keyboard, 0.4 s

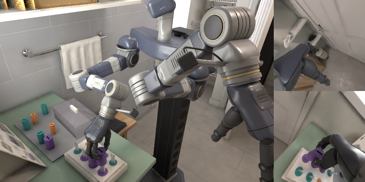R -118 573 508, -1 100 -2, -59 -2 -81, 31, tips 16 24 124, 24 70 125, 6 70 125, -10 43 56, -22 42 51. L 195 282 242, 1 100 0, -43 0 90, 96, tips 15 12 123, 21 -106 124, 4 -106 125, -13 -107 122, -28 -104 102. Base. Camera 736, 1 51 86, 100 -3 0

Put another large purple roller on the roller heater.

R> f6 q1 j1 x15
